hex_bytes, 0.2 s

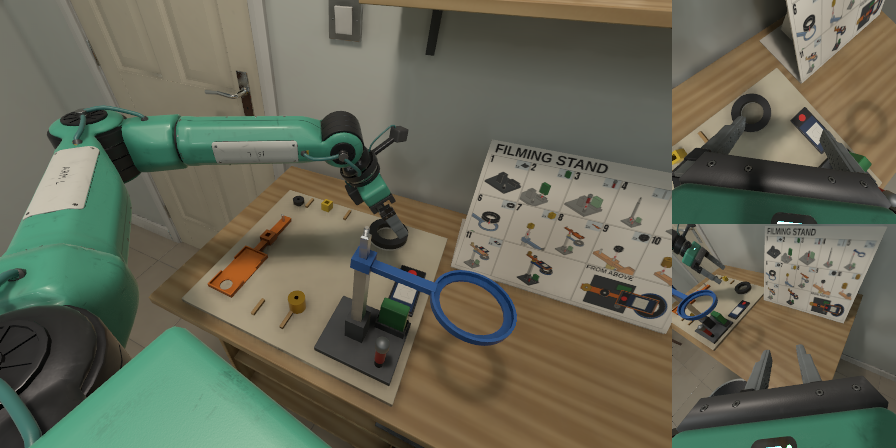R 458 325 74, -15 62 77, 98 0 18, 36. L 112 433 508, 50 86 11, 23 -1 -97, 110. Base. Head 34 42. Camera 599, 0 68 74, 100 0 0

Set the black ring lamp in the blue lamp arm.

800800800800800800ABA7586609318AD9126DD000800800800800800
